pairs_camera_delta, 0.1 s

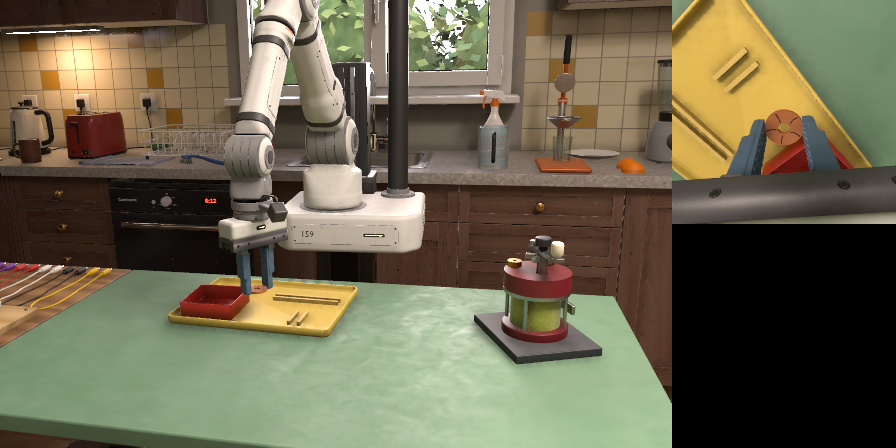R -138 105 1105, 3 97 24, -76 18 -63, 33. Base. Camera 438, -2 -97 -24

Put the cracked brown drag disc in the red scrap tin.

position x=-51 y=-8 z=+29 rotation rx=+0.2 ry=+0.0 rz=+0.2 grip=-33 | base forward=+0 left=+0 turn_left=+0.0
